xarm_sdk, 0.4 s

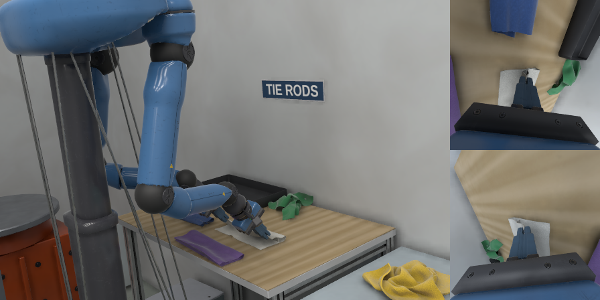R 385 -161 903, 63 0 -78, -78 0 -63, 2. L 396 72 903, 63 0 -78, 78 0 63, 2. Base. Camera -647 -1380 1544, 58 78 -22, 79 -61 -9
right.set_servo_cartesian([384.7, -161.5, 902.7, -140.9, 0.0, -90.2])
right.set_gripper_position(21)
left.set_servo_cartesian([396.3, 71.5, 902.8, 140.8, 0.2, 90.0])
left.set_gripper_position(21)
base.move(0.0, 0.0, 0.0)

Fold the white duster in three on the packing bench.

right.set_servo_cartesian([365.9, -161.4, 888.2, -136.6, -0.2, -90.2])
right.set_gripper_position(0)
left.set_servo_cartesian([378.0, 71.8, 888.2, 136.5, 0.2, 89.5])
left.set_gripper_position(0)
base.move(0.1, 0.0, 0.0)
